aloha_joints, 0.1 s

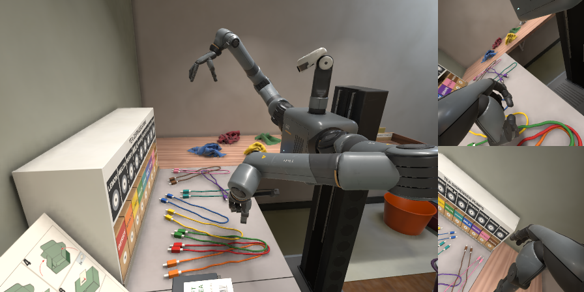R joints 102 106 -53 107 106 -96 31, 463 -347 503, 0 -1 -100, 100 0 0, 96, tips 17 -13 122, 29 106 123, 6 107 125, -18 107 121. L joints 58 103 -63 139 127 -51 -56, 374 214 84, -3 -1 -100, 4 100 -1, 6, tips 18 -31 107, 25 -62 108, 6 -44 75, -13 -40 67. Torso joints 554. Base. Camera 537 851 567, -12 -94 -33, -99 13 1
[1.018, 1.797, -1.108, 2.426, 2.219, -0.889, -0.973, 0.06, 0.018, -0.031, 0.107, 0.025, -0.062, 0.108, 0.006, -0.044, 0.075, -0.013, -0.040, 0.067, 1.782, 1.850, -0.923, 1.864, 1.851, -1.673, 0.543, 1.00, 0.017, -0.013, 0.122, 0.029, 0.106, 0.123, 0.006, 0.107, 0.125, -0.018, 0.107, 0.121, 0.554, 0.000, 0.000, 0.000]

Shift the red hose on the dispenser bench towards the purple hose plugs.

[0.948, 1.784, -1.153, 2.419, 2.158, -0.838, -1.064, 0.06, 0.018, -0.030, 0.107, 0.025, -0.062, 0.108, 0.006, -0.044, 0.075, -0.013, -0.041, 0.067, 1.782, 1.850, -0.923, 1.864, 1.851, -1.672, 0.542, 1.00, 0.017, -0.013, 0.122, 0.029, 0.106, 0.124, 0.006, 0.107, 0.125, -0.018, 0.107, 0.121, 0.554, 0.000, 0.000, 0.000]
